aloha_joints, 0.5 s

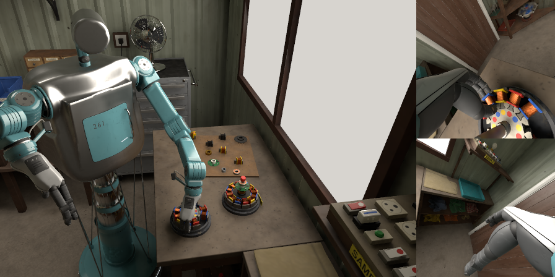R joints 59 65 -20 115 69 -99 31, 451 -375 437, 0 0 -100, 100 0 0, 96, tips 15 -12 123, 21 106 124, 4 106 125. L joints 44 4 -46 63 41 -71 -26, 497 31 60, -13 20 -97, -47 85 24, 29, tips 15 -26 124, 24 -69 125, 6 -69 125. Torso joints 408. Base. Camera 1038 -567 960, -51 67 -54, 79 62 2
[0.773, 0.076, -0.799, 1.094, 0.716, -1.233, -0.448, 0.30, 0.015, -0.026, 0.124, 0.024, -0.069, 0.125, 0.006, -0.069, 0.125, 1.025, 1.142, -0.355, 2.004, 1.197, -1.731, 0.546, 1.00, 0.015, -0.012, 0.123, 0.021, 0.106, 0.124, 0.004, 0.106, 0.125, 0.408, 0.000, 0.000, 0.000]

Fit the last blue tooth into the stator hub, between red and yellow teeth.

[0.776, 0.084, -0.796, 1.127, 0.717, -1.259, -0.431, 0.28, 0.015, -0.025, 0.124, 0.024, -0.070, 0.125, 0.005, -0.069, 0.125, 1.025, 1.143, -0.355, 2.005, 1.198, -1.731, 0.547, 1.00, 0.015, -0.012, 0.123, 0.021, 0.106, 0.124, 0.004, 0.106, 0.125, 0.409, 0.000, 0.000, 0.000]
